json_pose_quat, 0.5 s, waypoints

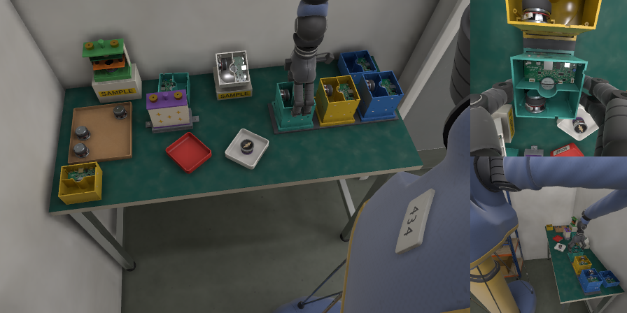R 323 -641 107, 1 0 -100, -39 92 0, 95, tips 0 -61 176, 15 56 178, -15 56 178. Base. Camera 286 126 980, 15 -50 -85, -96 -27 -1
{"arm": {"position": [0.323, -0.641, 0.107], "rotation": [0.007, -0.201, 0.980, 0.001], "gripper": 0.095, "thumb": [0.000, -0.061, 0.176], "index": [0.015, 0.056, 0.178], "middle": [-0.015, 0.056, 0.178]}, "base": [0.000, 0.000, 0.000]}

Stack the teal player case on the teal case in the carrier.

{"arm": {"position": [0.323, -0.641, 0.116], "rotation": [0.008, -0.201, 0.980, 0.001], "gripper": 0.107, "thumb": [0.000, -0.068, 0.176], "index": [0.015, 0.064, 0.178], "middle": [-0.015, 0.063, 0.179]}}
